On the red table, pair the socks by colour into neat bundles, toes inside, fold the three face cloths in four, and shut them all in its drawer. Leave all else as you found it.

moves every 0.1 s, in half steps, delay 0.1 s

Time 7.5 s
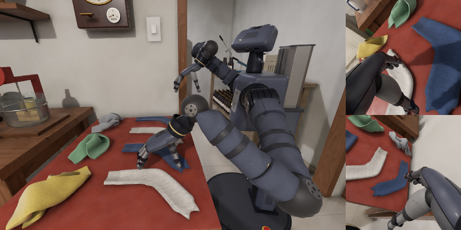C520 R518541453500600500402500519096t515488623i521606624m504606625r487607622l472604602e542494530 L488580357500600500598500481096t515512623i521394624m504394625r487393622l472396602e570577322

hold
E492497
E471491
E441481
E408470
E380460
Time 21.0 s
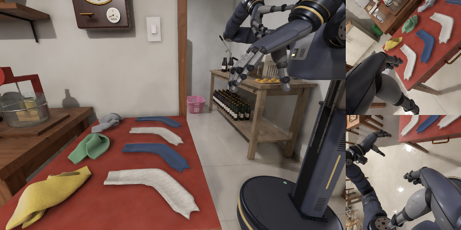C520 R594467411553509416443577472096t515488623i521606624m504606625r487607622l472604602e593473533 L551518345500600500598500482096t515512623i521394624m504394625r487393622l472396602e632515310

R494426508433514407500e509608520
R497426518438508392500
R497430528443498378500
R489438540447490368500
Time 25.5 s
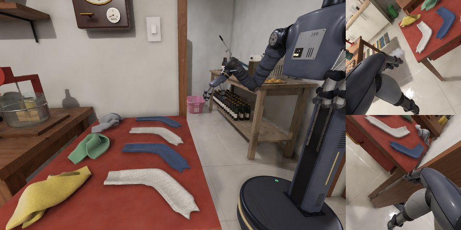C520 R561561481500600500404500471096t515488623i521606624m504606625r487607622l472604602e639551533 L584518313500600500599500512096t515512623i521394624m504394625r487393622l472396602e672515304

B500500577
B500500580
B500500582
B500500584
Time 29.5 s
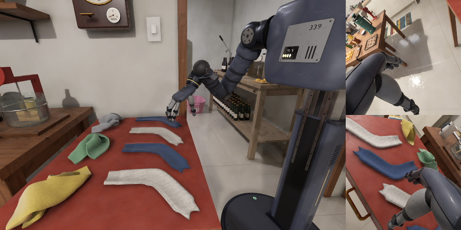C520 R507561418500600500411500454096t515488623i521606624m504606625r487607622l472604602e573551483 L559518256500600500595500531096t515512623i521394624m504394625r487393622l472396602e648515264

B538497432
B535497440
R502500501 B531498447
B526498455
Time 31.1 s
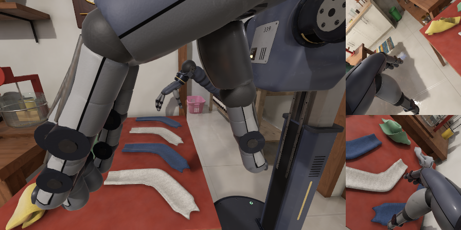C520 R495561446500600500402500480096t515488623i521606624m504606625r487607622l472604602e577551490 L500518276500600500600500502096t515512623i521394624m504394625r487393622l472396602e587515259

B500500500 E499500
E484504
E460509
E438515
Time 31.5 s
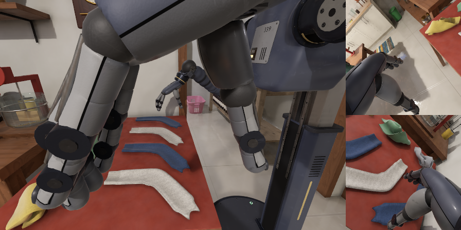C520 R495561446500600500402500480096t515488623i521606624m504606625r487607622l472604602e577551490 L500518276500600500600500502096t515512623i521394624m504394625r487393622l472396602e587515259

E434515
E451512
hold
hold
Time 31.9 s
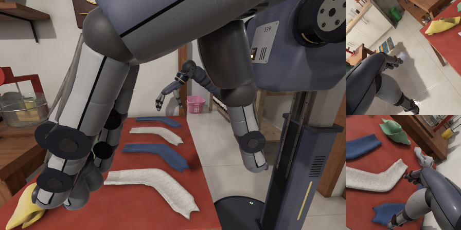C520 R495561446500600500402500480096t515488623i521606624m504606625r487607622l472604602e577551490 L500518276500600500600500502096t515512623i521394624m504394625r487393622l472396602e587515259

hold
hold
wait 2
R498500500r500499500l500499501 L501504510500502500500r500501500l500501500
R494500500t500507502i500497501m500498500r500495500l500496502 L499510524500504500500t500493502i500503501m500502500r500506500l500504502
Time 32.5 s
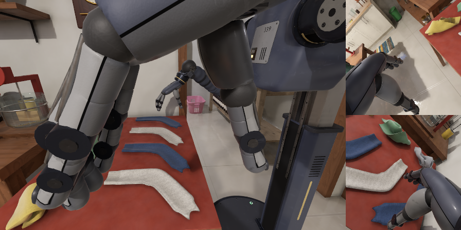C520 R495561446500600500402500480096t515488623i521606624m504606625r487607622l472604602e577551490 L500518277500600500600500502096t515512623i521394624m504394625r487393622l472396602e587515259

R488500499500502500500t500503501m500497500r500497500l500498501 L499518546500508500500t500497501m500503500r500503500l500502501
R482500499t500505501i500492501m500491500r500495500l500495503 L500526566500512500500t500495501i500508501m500509500r500505500l500505503
R476502497500502500500t500505500m500495500r500495500l500496502 L498532582500516500500t500495500i500506500m500505500r500505500l500505503
R474502497500502500500t500509500i500492500m500492500r500491500l500495503 L499536592500518500500t500491500i500508500m500508500r500509500l500505503
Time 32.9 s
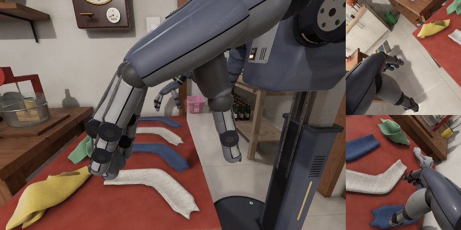C520 R491562445500600500402500481089t515494625i521598626m504599625r488600622l472599605e574551489 L500523290500600500600500493089t515506625i521402626m504401625r488400622l472401605e587516259

R472502498500504500500t500504500i500496500r500495500l501494503 L499540596500518500500t500496500r500505500
R472502498t500507500i500492500m500491500r500492500l501494503 L499542598502518500500t500493500i500505500m500509500r500508500l501504502
R472504496500504500500i500496500m500495500r500495500l500496502 L497540598502518500500i500505500m500505500r500505500
R472504496500504500500t500508500i500493500m500492500r500492500l500496502 L497540596502520502500t500492500i500508500m500508500r500508500l501506502e456512508
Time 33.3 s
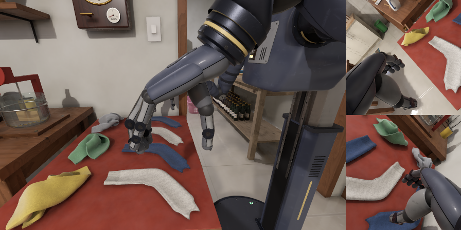C520 R485562445501600500401501484073t515502625i521590626m504591625r488591622l473592608e568552486 L500532310501600500598499480074t515498625i521409625m504409625r488409622l472406608e581513258

R472506494500504502500t500504500l500496501 L499542596502520502500t500496500i500505500m500505500l500505502e449540525
R472506494500504502500t500507500i500496500m500495500r500495500l500495501 L499544598502520500500t500493500i500505500m500505500r500505500l500506501
R470506494t500504500i500496500m500495500r500495500l500495500 L499542596500520500500t500496500i500505500m500505500r500505500
R470506496500504500500t500504500i500496500m500495500r500495500l500495500 L497544596500520500500i500505500m500505500r500505500
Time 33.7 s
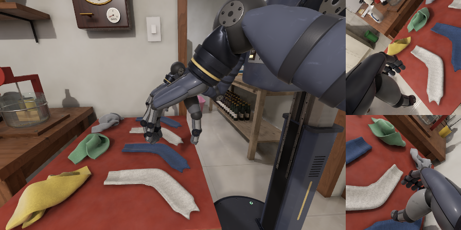C520 R479563443500600500401500486061t515509625i521585626m504585625r488585622l472586609e564552483 L500541331500600500594499466061t515491625i521416625m504415625r488415622l473415610e570523265

R470508496t500504500i500496500m500495500r500495500l500496500 L499544596500520502500t500497500i500505500m500505500r500505500l499503499
R470508494500504500500i500495500m500495500r500495500l500496500 L499544596502520502500t500496500i500505500m500505500r500505500l500504500
R469508492t500504500i500495500m500496500l500497500 L499544594502520500500m500504500l500504500
R469508492500504500500t500504500m500497500 L499544594500520500500t500496500
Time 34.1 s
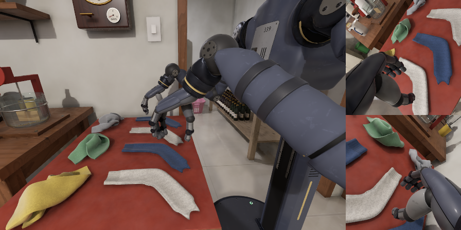C520 R472565442500600500401500489051t515513625i521579626m504579625r488579622l472581609e559552480 L500551351500600500588500452051t515487625i521422625m504421625r488421622l473419609e560536278

R470508494t500506500i500497500 L499546594500520500500i500502500
R470512494500504502500t501514498i500493499m500496499 L501546594500520500500t500490499i500506500m500503500l500501500
R470516494500504502500t500501500i500500499m500499500 L501546594500522500500t500498500i500502500m500501500
R469520492500504500500i500502500m500501500 L499546594502522502500i500499500
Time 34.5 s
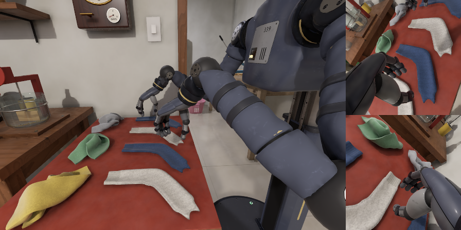C520 R466568441500600500400500492037t516523624i521574625m504576625r488578622l472580609e554552477 L500561371501600499580499439040t515480624i521426625m504424625r488422622l473420609e553544292

R467522490500504500500t499493501 L499548594502522502500m500499500
R467526490500504500500m500501500 L499548592502522500500t500502500
R467532490500504502500 L501548592500522500500i500499500
R467534488500504502500 L501548590500520500500
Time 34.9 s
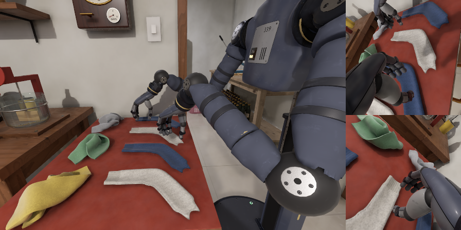C520 R459574439500600500400500495046t515517625i521578625m504578625r488578622l472580609e551552473 L500571391501600499568499427045t515483624i521423625m504423625r488422622l473420609e549550306

R469532490500504500500 L500544582502520502500
R473526491500504500500 L500538570502518502500
R482518493 L499528548502512500500
R490512495500502502500 L500516530502506500500
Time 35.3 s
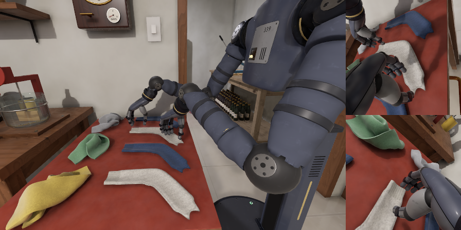C520 R453579437501600500400501497046t515516625i521578625m504577625r488578622l472580609e548552470 L500579406500600500559500419046t515484624i521423625m504423625r488422622l473420609e546551315

L501508514
hold
R500500500 L500500498500500500500
hold
L500500500
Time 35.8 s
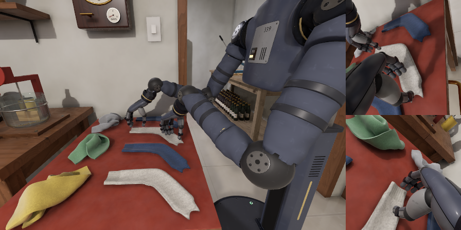C520 R452580437500600500400500498046t515516625i521578625m504577625r488578622l472580609e548553469 L500580408500600500558500418046t515484624i521423625m504423625r488422622l473420609e546552317

R502506498 L500506504
R504514496 L500514508
R506518496 L498518508
R504516496 L498516508
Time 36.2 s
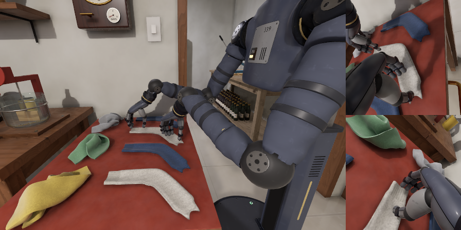C520 R453583436500600500400500498046t515516625i521578625m504577625r488578622l472580609e549553468 L500583409500600500558500419046t515484624i521423625m504423625r488422622l473420609e546552319

R502510498 L498510506
hold
R500500500
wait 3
R500502500 L500502500
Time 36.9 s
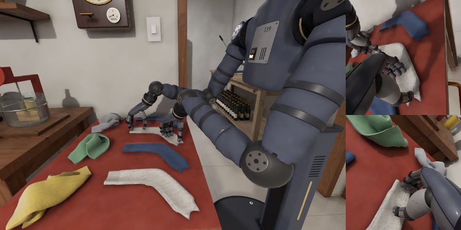C520 R453584436500600500400500498046t515516625i521578625m504577625r488578622l472580609e549553468 L500584410500600500558500419046t515484624i521423625m504423625r488422622l473420609e546552319

L500504500
R502504500
hold
L502502500
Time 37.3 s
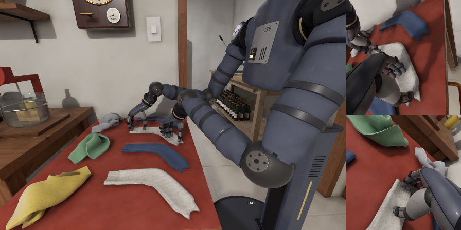C520 R453585436500600500400500498046t515516625i521578625m504577625r488578622l472580609e550554468 L500585410500600500558500419046t515484624i521423625m504423625r488422622l473420609e546553319

R500502500
Rt500501500r500497500l500497500 L500502500t500499500r500502500l500502500
R502502500t500506499i500497500m500499500r500494500l500494500 L498502502t500494500i500503500m500502500r500506500l500506500
R504502500t500504500m500497500r500497500l500498500 L496502504t501486498i500507499m500504499r500506500
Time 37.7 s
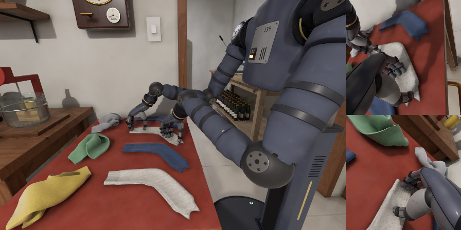C520 R453585436500600500400500498045t515518625i521577625m504577625r488576622l472577609e550554468 L500585410500600500558500419044t515482624i521423625m504423625r488424622l473422609e547553319

R506502500t500508499i500496500m500498500r500496500l500497500 L496502504t502475494i500514497m500507498r500505500l500505500
R506502500t502520495i500489498m500494499r500497500l500497500 L498502504t503466488i500519495m500511497r500504500l500504500
R506504500t503534488i500482495m500490497r500496500l500495500 L498504504t502476491m500510498r500505500l500505500
R506504500t504534486i500480495m500488497r500496500l500495500 L496504504t501489496i500508498m500508499r500506500l500506500
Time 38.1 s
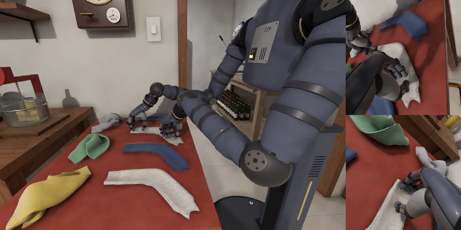C520 R454586436500600500400500498015t517538620i521565623m504571624r488571622l472573609e551554468 L499586411500600500558500419000t517451616i521441621m504434623r488431622l473429609e546553320

R506504502t502521491m500490498r500495500l500495500 L496504504t498524509i500491504m500498503r500501500l500501500
R498500500t500506499m500494500r500494500l500494500 L502500500
Rt500505499i499491498m500495500r500494500l500494500 Lm500495502
R498498498t501507498i499490497m500495500r500494500l500494500 Li500495501m500496501
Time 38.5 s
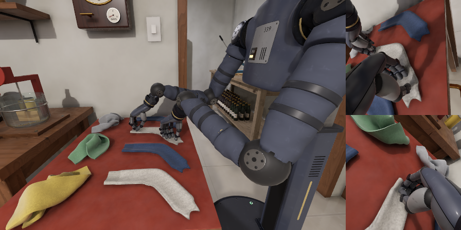C520 R455586436500600500400500498000t517552616i521559623m504560623r488564622l472566609e551554468 L499586412500600500558500419023t516472624i521434625m504433625r488432622l472430609e546553320

Rt501509497i499489497r500495500l500495500 L500502498t499504501i500496501l500499500
Rt502510496i499488496m500496499r500495500l500496500 Lt499504500i500496501
Rt498474508i500508502m500510503r500507500l500507500 Lt499504500
Rt499473508i500509502m500511503r500509500
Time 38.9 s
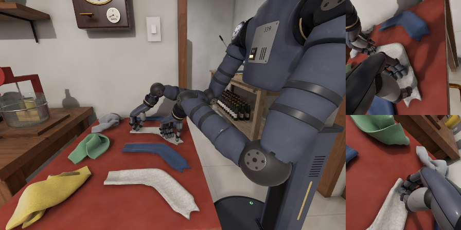C520 R455586436500600500400500498000t516551618i520559624m504558623r488560622l472562609e551554468 L499586412500600500558500419028t515475624i521432626m504431625r488432622l472429609e546553320

Rl501508500
hold
Rt500494500i500503500m500502500
Rl500501500
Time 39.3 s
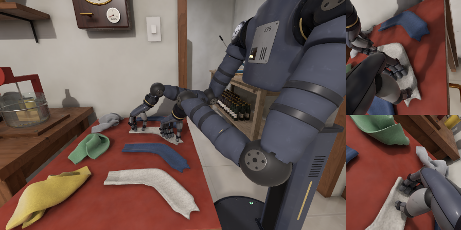C520 R455586436500600500400500498024t515528624i521567625m504567625r488569622l473570609e551554468 L499586412500600500558500418030t515476624i521432626m504431625r488432622l472429609e546553320

R500500500i501501500m500499500r500499500l500499500
R500496500t499498500m500499500 L500500500t500499500
R502494500i500501500m500501500r500497500l500497500 L498496500t500501500i500496500m499498501r500498500l500498500
R502492502r500498500l500499500 L498494502
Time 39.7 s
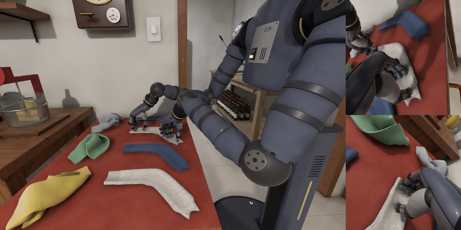C520 R455585435500600500400500498028t515525624i521568625m504567625r488567622l473569609e551554468 L499585412500600500558500419030t515476624i521430626m504431626r488431622l472429609e546553320

R502492502t500498500i500503500m500504500r500503500l500504500 L498494502t500504500i500495499m500496500r500496500l500496500
R502492500t500497500i500504500m500504500r500506500l500506500 L500494502t500503500i500498500m500498499
R502494500t500495500i500505500m500505500r500508500l500508500 L498494502t500504500i500497500m501496499r500495500l500496500
R502496500t500495500i500505500m500505500r500507500l500506500 L498496502t500504500m500497500r500496500l500496500
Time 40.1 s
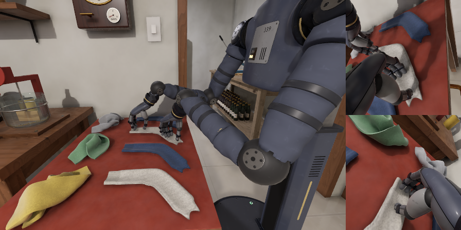C520 R455584436500600500400500498035t515522624i521572625m504572625r488572622l473574610e551554469 L499584412500600500558500419038t515479624i521426626m504427625r488427622l472425609e545552321

R504498500t500495500i500504500m500504500r500505500l500505500 L498496502t500505500i500497500m500495500r500495500l500495500
R504498500t501492500i500508500m500508500r500508500l500507500 L498498502t500507500i500494500m500493500r500493500l500493500
Rt501496500i500504500m500504500r500504500l500504500 L498498504t500504500i500496500m500496500r500496500l500496500
R502498500t500489500i500511500m500511500r500511500l500510499 L498498504t501510500i500490500m500490500r500490500l500490499
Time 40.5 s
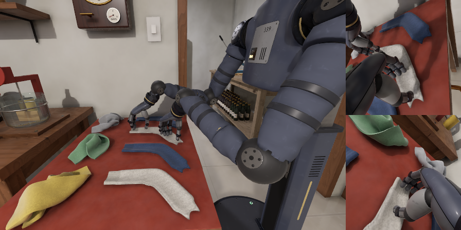C520 R456583436500600500400500498050t515515624i521580625m504580625r488580622l473582610e551554469 L498584413500600500558500419050t514486624i521421626m504420625r488420622l472418609e545552322

R504498500t500496500i500503500m500503500r500503500l500503500 L498498504t501503500i500497500m500497500r500497500l500497500
Rt500489500i500510500m500510500r500510500l500507499 L498498504t500510500i500490500m500490500r500490500l501494499
R502498500t500492500i500507500m500508500r500507500l500505499 Lt500508500i500492500m500492500r500492500l501496499
Ri500507500m500507500
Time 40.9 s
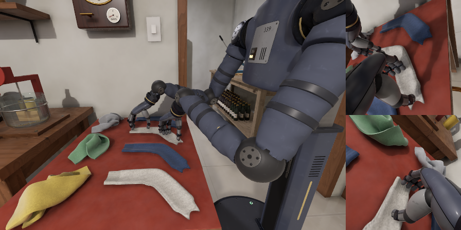C520 R456583436500600500400500498070t515505624i521589626m504589625r488590622l472590609e552554469 L498583413500600500558500419069t515495625i521411626m504411625r488410622l473411609e544552322

R500500500l500503499 L498500500
R500502500l500502499 L498502500l500499500
R500504500 L500504500l500499500
R502506500 L502506500l499498499
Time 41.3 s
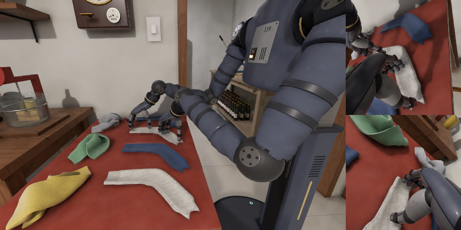C520 R456583436500600500400500498075t515502624i521592626m504592625r488592622l472593608e552554469 L498583413500600500558500419075t515498624i521408626m504408625r487407622l473408608e544552323

R502506500 L500506500
R500506500l500499501 L500506500
R500506500l501500500 L500506500
hold
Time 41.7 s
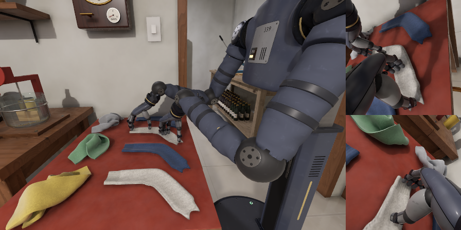C520 R456585436500600500400500498075t515502624i521592626m504592625r488592622l472593608e552554469 L498585414500600500558500419076t515498624i521408626m504408625r488407622l473410609e545552323

R500502500l500501500
hold
hold
R500500500 L500502500
R500502500 L500504500
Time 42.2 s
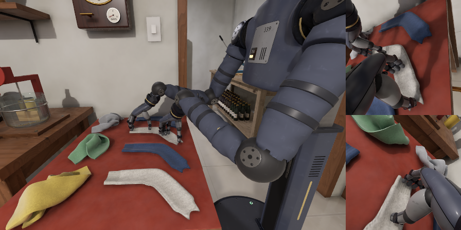C520 R456585436500600500400500498075t515502624i521592626m504592625r488592622l472594608e552555469 L498585414500600500558500419076t515498624i521408626m504408625r488407622l473410609e545552323

R500506500 L502508500
R500506500 L502508500
R502506500 L500510498
R500508500
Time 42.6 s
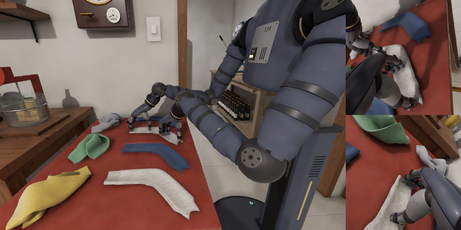C520 R456586436500600500400500498075t515502624i521592625m504592625r488592622l472593608e553555469 L498586414500600501558501419075t515498624i521408626m504408625r488407622l473410609e545552322

R500510500 L502508498
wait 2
R500510500 Lm501500501
L500510500
Rt501501501
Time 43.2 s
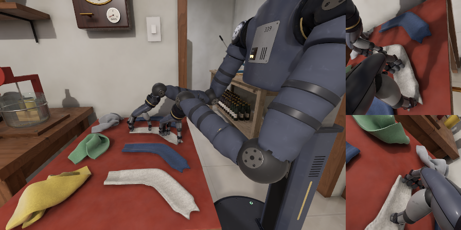C520 R456586436499600500400499498076t514501624i521592625m504592625r488592622l472593608e553555469 L498586414499600501558501419076t515498624i521408626m504408625r488407622l473410609e546553322

Rm500501501
Li500500499
L500508498
Rt501500500m501500500r500497500l500498501
Rt501505500i500497500m500498500r500495500l500495502
Rt501509500i500495500m500497500 Li500500501
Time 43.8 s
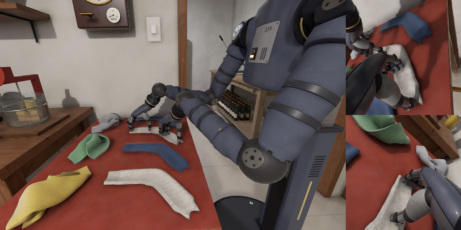C520 R456586436499600500400499498075t514501625i521592625m504591625r488589622l472591608e552555469 L498586413499600501558501419076t515498624i521408625m504408625r488407622l473410609e546553322

Rt501512500i500494500m500496500r500497500 Lm500500501
Rt501509500r500497500l500497500 L500510500
Rt501506500i500497500m500496500r500496500l500496500
Ri500497500m500496500r500495500l500496500
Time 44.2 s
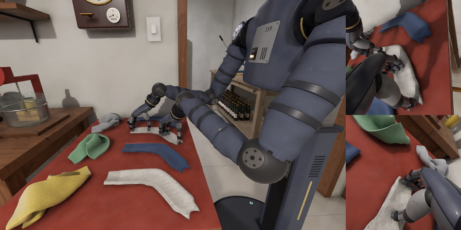C520 R457586436499600500400499498065t515507624i521587625m504588625r488585622l473586610e552555469 L498586414499600501558502419076t515498624i521408626m504408625r488407622l473410609e546553322

Rt500502500r500496500l500497500
Rr500497500l500497500
Rm500498500r500498500
Rt501502500r500498500 Li500499500r500503500l500499500
Lt500492500i500503500m500502500r500506500l500501500
L500508502t501482500i500508500m500505499
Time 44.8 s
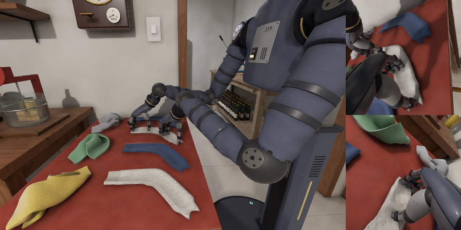C520 R456586436499600500400499498064t515506624i521585625m504585625r488580622l472582610e552555469 L498586414499600501558502419075t515498624i521408626m504408625r488410622l473410609e546553322

L498510502t501470497i500515500m500509499l500502500
Rl500499500 Lt502464493i500521499m500513499r500504500l500504500
Rt500502500 L498508500t501476494i500519498m500513499r500508500l500508500
Lt501490497m500510499r500510500l500509500
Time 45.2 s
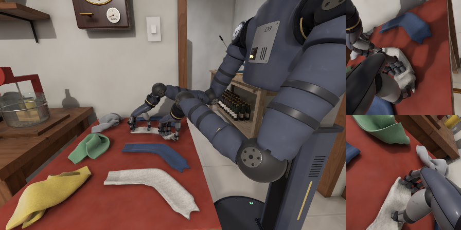C520 R456586436499600500400499498064t515506624i521585625m504585625r488580622l472581610e552555469 L497586414499600501558501419024t517461620i521424625m504421624r488416622l473415609e545553323

L500510500t499507502i500504499m500503500r500505500l500504500
L500508500t499519505i500497501m500499502
L500508500t498526505i500491501m500494502r500496500l500496500
L498508500t499518503i500494501m500497501r500499500l500499500
